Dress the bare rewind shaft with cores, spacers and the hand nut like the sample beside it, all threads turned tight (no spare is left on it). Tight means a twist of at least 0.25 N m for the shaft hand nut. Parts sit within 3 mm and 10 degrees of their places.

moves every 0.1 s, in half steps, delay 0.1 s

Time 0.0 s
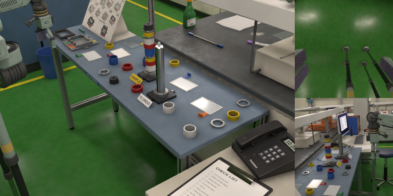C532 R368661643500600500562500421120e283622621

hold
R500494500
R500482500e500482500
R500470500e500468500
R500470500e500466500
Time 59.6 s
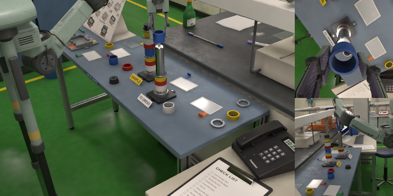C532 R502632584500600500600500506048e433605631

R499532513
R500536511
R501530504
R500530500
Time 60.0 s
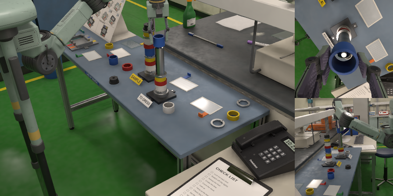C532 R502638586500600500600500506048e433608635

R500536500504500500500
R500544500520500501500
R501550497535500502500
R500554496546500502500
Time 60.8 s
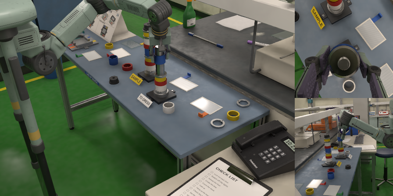C532 R502659585497589546600500506048e440606624

R501554497539500502500
R500544500522500502500
R500532500506500500523
R500518500
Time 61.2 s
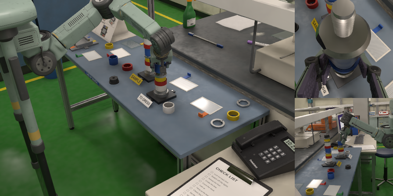C532 R502669585496575566600500506049e448608614

hold
hold
hold
hold
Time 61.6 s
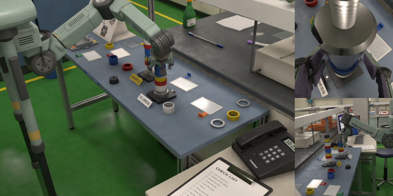C532 R502671585496576565600500506072e449609614

hold
hold
R501484487494500500500
R499466470485500499500
R492448452474500499500
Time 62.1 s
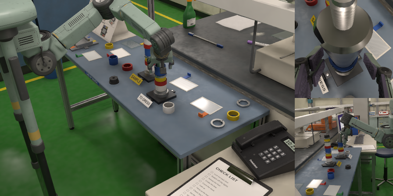C532 R502667582496579561600500506072e448608614

R481440443463500499500
R456442451450500498500
R430454469444500498500
R410478506445500497500
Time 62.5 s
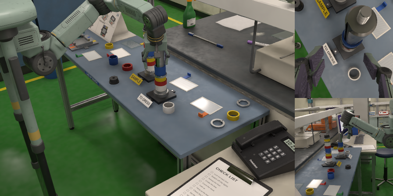C532 R493656572499595531600500506072e440605624

R407506542457502499500
R413528569470502501500e405556622
R424542582481500501500
R429548589488500502500
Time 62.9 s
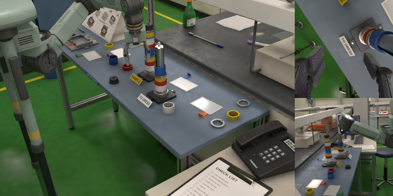C532 R475660584501600508600499505072e419615649

R432550592490500502500
R441550597492500501500
R449550603494500502500e380534546
R463550606497500503500e388524532
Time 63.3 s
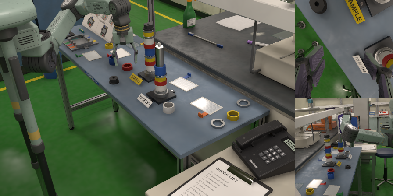C532 R464669602501600502600499504072e402625660

R478546607496500501500e410534521
R491548611e429544516
R500546611e445544512
R503546614
